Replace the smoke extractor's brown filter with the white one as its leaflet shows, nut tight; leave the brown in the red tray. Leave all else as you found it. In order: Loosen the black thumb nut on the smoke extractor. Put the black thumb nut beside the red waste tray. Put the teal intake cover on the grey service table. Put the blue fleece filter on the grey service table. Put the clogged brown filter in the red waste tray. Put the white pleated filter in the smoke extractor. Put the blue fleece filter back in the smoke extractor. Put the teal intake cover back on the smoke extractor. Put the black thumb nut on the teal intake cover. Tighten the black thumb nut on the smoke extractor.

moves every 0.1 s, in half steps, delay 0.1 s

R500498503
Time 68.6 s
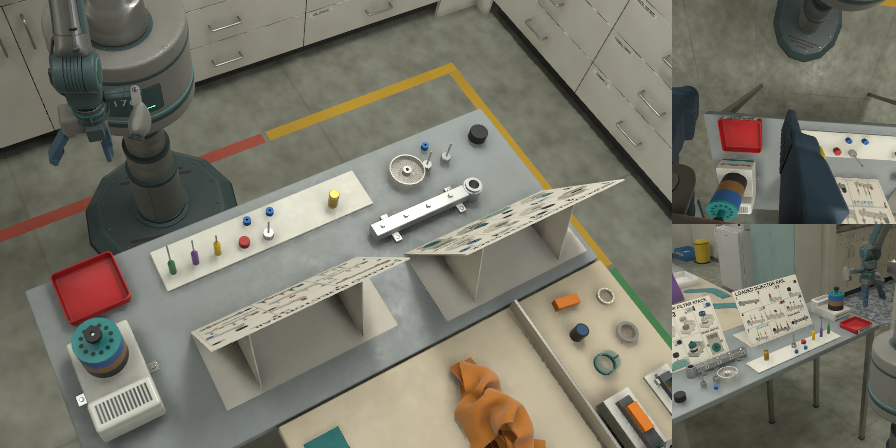C560 R408806463500600500596500528090e401669523

B505500500
B518500500
B532500500
B539500500
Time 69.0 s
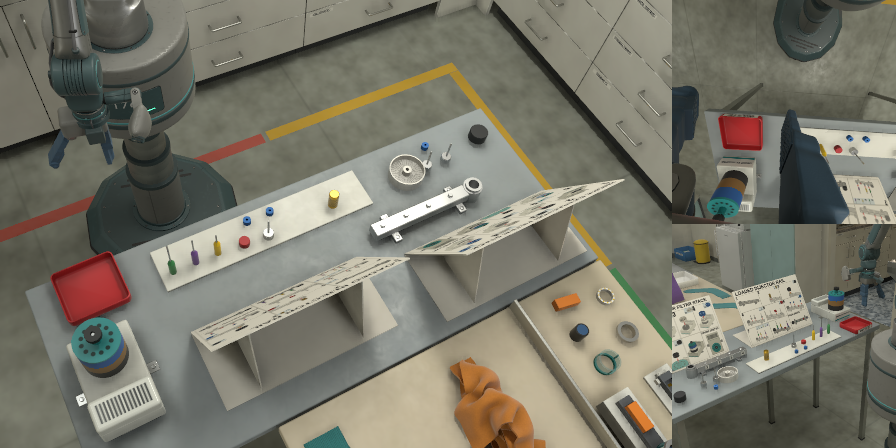C560 R409806459500600500596500528090e402669520

B535500500
B522500500
hold
hold
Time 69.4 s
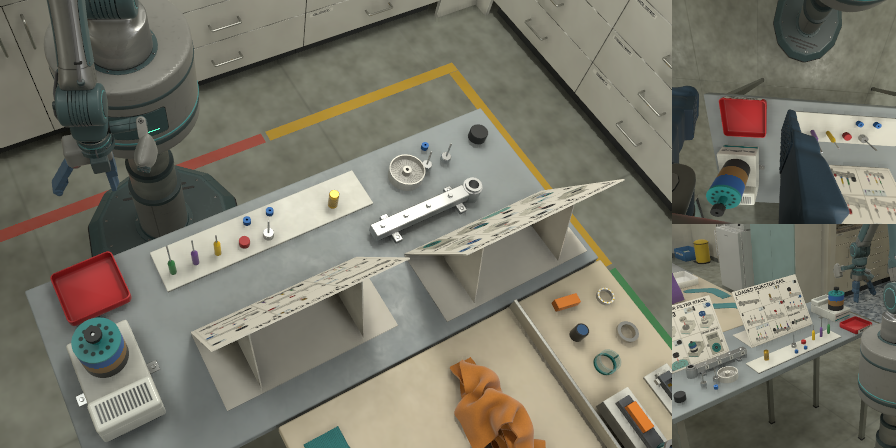C560 R413806445500600501596500528090e406669507

hold
hold
hold
hold
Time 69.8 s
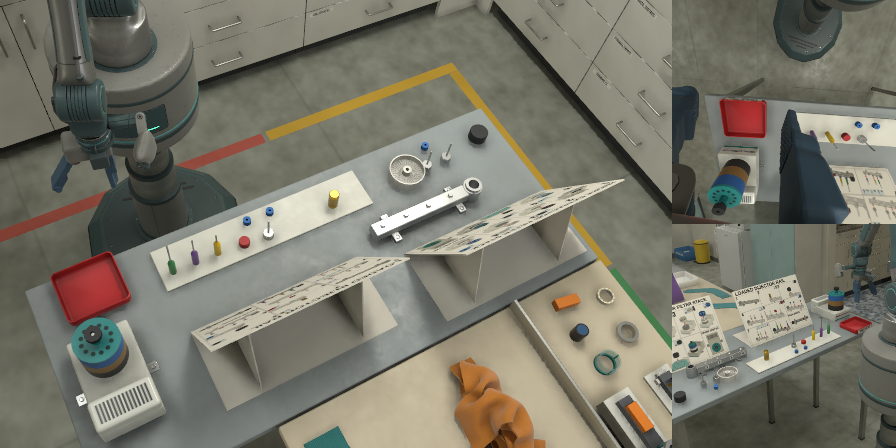C560 R413806446500600500596500528090e406669507

hold
hold
hold
Re500508503
